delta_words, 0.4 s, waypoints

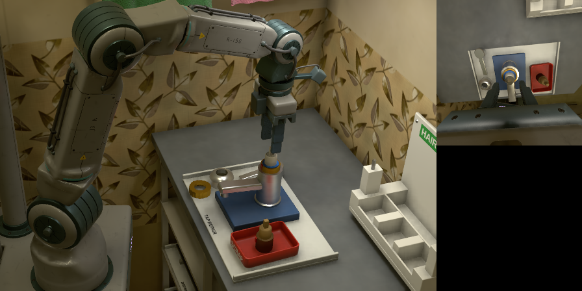R 133 830 1240, 0 100 0, 32 0 -95, 42. Camera 1853, 2 56 83, 100 -3 0

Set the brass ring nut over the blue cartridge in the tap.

R left 65 up 14 away 22 tipleft 1 open 11
